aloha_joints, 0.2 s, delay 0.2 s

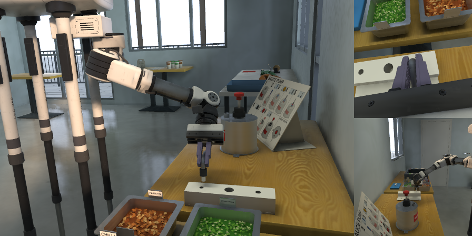R joints 88 92 -113 101 -137 93 123, 582 -489 119, -16 -76 -63, -98 21 0, 11. Torso joints 671. Base. Camera 519 -1324 467, -1 97 -25, 100 0 -5
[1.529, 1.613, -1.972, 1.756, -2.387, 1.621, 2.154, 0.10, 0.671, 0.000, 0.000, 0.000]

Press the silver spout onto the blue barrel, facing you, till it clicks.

[1.530, 1.684, -1.942, 2.016, -2.431, 1.603, 2.114, 0.00, 0.670, 0.000, 0.000, 0.000]
